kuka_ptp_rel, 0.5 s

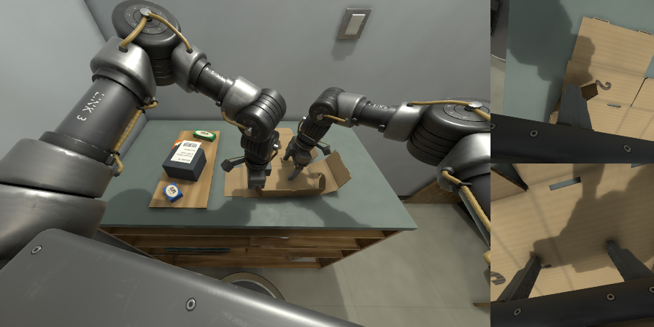R joints 94 9 -105 74 -67 16 52, 578 -47 16, -6 21 -98, -96 -27 0, 96. L joints 110 6 -113 116 -67 10 124, 426 71 62, 2 6 -100, 96 28 3, 0. Torso joints 718. Base. Head 14 49. Camera 122 21 531, 63 16 -76, 25 -97 0

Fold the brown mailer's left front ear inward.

R: PTP_REL {A1 0.03, A2 -0.15, A3 0.00, A4 -0.05, A5 -0.06, A6 -0.02, A7 0.10}
R: GRIP(96.3)
L: PTP_REL {A1 -1.34, A2 -3.54, A3 0.86, A4 -7.77, A5 0.60, A6 1.02, A7 -3.36}
